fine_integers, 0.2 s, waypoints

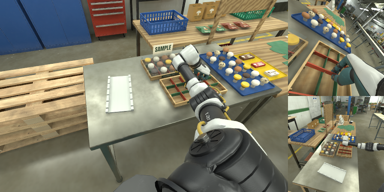R 312 -761 913, -1 -3 -100, -58 -81 3, 0, tips 15 37 125, 23 49 125, 6 53 125, -10 41 63, -21 39 57. Base. Head -43 46. Camera 61 -62 1471, 49 -47 -73, -68 -73 1
31236,-76075,91254,29583,-9547,-18,0,1455,3674,12504,2332,4949,12537,609,5300,12544,-962,4097,6272,-2144,3917,5697,0,0,0,-7509,8004

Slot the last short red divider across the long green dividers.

30989,-76492,91107,29534,-9557,-20,0,1534,4460,12300,2351,5014,12512,653,5086,12428,-973,4106,6198,-2119,3914,5706,0,3,-1,-7483,7998
